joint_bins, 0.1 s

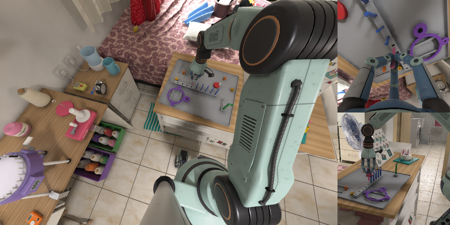R joints -20 36 89 -3 48 -93, 510 188 118, -1 0 -100, -42 91 1, 2, tips 0 -7 147, 7 5 146, -9 7 147. Torso joints 280. Base. Camera 26 225 704, 35 10 -93, 26 -96 0

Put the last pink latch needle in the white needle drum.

128 125 128 128 131 128 0 128 128 128 128 128 128 128 128 128 128 128 128 128
